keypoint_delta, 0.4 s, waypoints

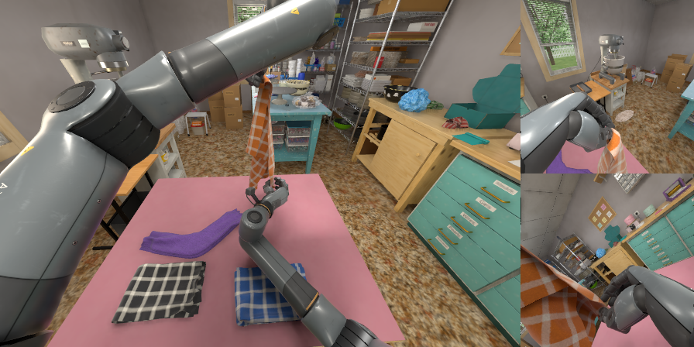R 48 433 518, -16 17 97, 99 -1 17, 10, tips 17 36 121, 25 62 124, 6 64 124, -14 63 121. L 2 73 547, 19 82 54, 94 0 -34, 0, tips 17 -49 120, 24 -58 125, 6 -51 122, -13 -50 121. Base. Head 0 37. Camera 720, 0 60 80, 100 0 0

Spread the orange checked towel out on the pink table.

R500500500495500499504500501t500498501i500500501m500498500r500496500 L500500500t505478487i498521490m500505498r500500500 B500500500
